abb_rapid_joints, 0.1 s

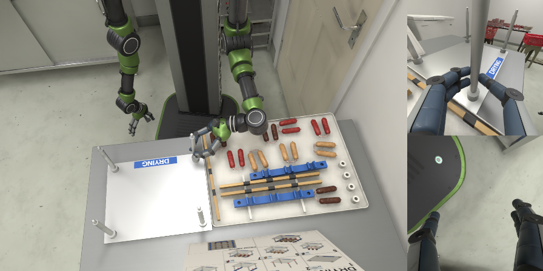R joints 38 -4 28 -1 -54 -1, 146 -272 412, 14 -10 -99, 81 -57 17, 126, tips 0 -75 146, 12 74 147, -12 74 147. L joints 18 -10 97 76 -103 3, 481 116 855, 68 -68 -27, -71 -70 -2, 10, tips 0 13 145, 12 -14 146, -12 -14 146. Torso joints 607. Base. Camera 959 277 1820, -49 -13 -87, -15 99 -6
T_ROB_R: MoveAbsJ [37.5,-4.0,27.9,-1.4,-54.0,-1.4], vmax, fine, tool0;
T_ROB_R: g_MoveTo 126.1;
T_ROB_R: Set_thumb [0.0,-74.9,145.6];
T_ROB_R: Set_index [11.5,73.7,146.7];
T_ROB_R: Set_middle [-11.5,73.7,146.7];
T_ROB_L: MoveAbsJ [17.9,-9.8,96.7,76.0,-103.0,3.0], vmax, fine, tool0;
T_ROB_L: g_MoveTo 10.4;
T_ROB_L: Set_thumb [0.0,13.2,145.1];
T_ROB_L: Set_index [11.5,-14.4,146.3];
T_ROB_L: Set_middle [-11.5,-14.3,146.3];
Set_torso [607.2];
Set_base [0.0,0.0,0.0];

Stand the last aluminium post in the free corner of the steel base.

T_ROB_R: Set_thumb [0.0,-74.8,145.6];
T_ROB_R: Set_index [11.5,73.6,146.8];
T_ROB_R: Set_middle [-11.5,73.6,146.8];
T_ROB_L: MoveAbsJ [18.1,-9.6,95.3,75.7,-102.8,1.7], vmax, fine, tool0;
T_ROB_L: g_MoveTo 0.0;
T_ROB_L: Set_thumb [0.0,0.7,140.0];
T_ROB_L: Set_index [11.5,-5.4,142.9];
T_ROB_L: Set_middle [-11.5,-5.2,143.0];
Set_base [0.0,-0.1,0.0];
